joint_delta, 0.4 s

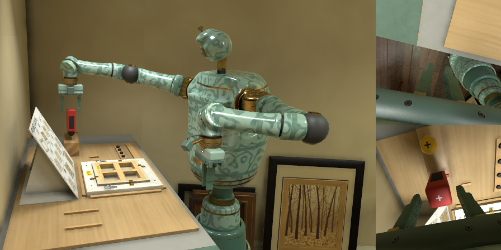R joints 110 46 -106 38 -118 116 52, 564 -524 1120, 0 0 -100, -99 17 0, 64. L joints 81 84 -73 123 -127 114 -8, 358 391 1045, 0 0 -100, -16 -99 0, 21. Torso joints 368. Base. Camera 925 1208 1450, -50 -84 -22, -86 50 5

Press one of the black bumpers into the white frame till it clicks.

R587543474654476561474500 L500501500502500500501500 B500500500
